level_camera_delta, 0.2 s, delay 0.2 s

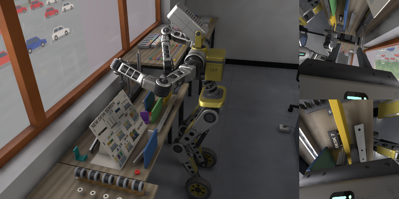R 98 965 1815, 0 100 0, 95 0 -32, 11. L -153 699 1538, 24 64 73, -95 0 32, 48. Base. Camera 1055, -2 50 87, 100 4 0

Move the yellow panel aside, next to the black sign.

R500517500500500500489 L500500500500500500500 B500500500
